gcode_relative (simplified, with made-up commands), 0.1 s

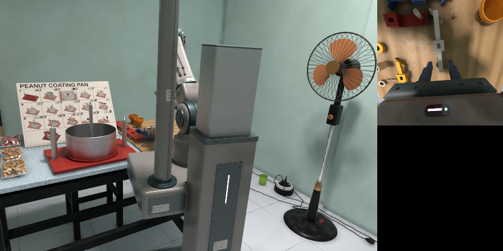R 599 -65 73, -3 14 -99, 97 25 1, 39. Base. Camera -785 360 489, 89 -36 -29, -35 -93 7

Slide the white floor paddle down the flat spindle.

G91 G1 X0.2 Y-0.1 Z-6.2
